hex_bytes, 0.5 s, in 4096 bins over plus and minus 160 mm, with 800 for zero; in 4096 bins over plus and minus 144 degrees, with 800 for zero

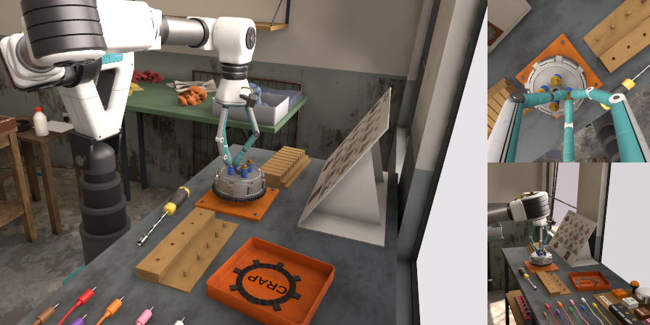R -14 368 859, 0 100 0, -100 0 1, 7, tips 0 -9 198, 8 5 198, -9 5 199. Base. Camera 482, 2 40 92, 100 -4 0

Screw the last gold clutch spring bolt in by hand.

7F28028047FE7FEB90FFF80080E7F97F17FA7F380C7F87F3800800800
